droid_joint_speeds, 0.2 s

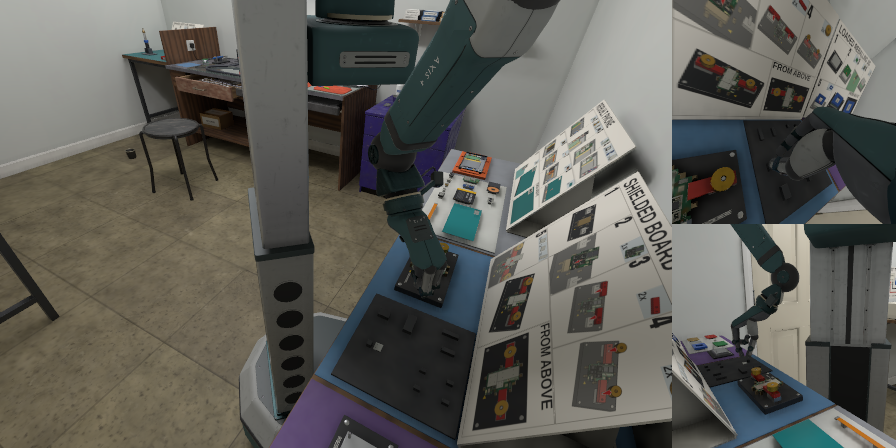R joints 83 77 138 -73 10, 116 -281 74, 10 -1 -99, -1 -100 1, 0, tips 15 37 124, 16 58 125, 7 44 74. Torso joints 908. Base. Camera -147 -615 483, 24 78 -58, 96 -26 4

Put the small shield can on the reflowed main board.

[0.00, 0.00, 0.00, 0.00, 0.00, 1.00, 0.000, 0.000, 0.000, 0.000, 0.000, 0.000, 0.000, 0.000, 0.000, 0.000, 0.115, -0.007, -0.66]
